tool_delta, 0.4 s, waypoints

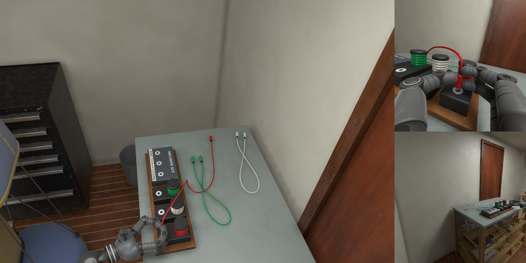R -90 965 544, 86 1 50, 50 -9 -86, 6, tips 0 -17 158, 15 11 159, -15 13 160. Base. Camera 1056, 2 67 74, 100 -3 0

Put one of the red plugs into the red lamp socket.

R496499503500499499494t500515491i500489493m500487493 B499500500
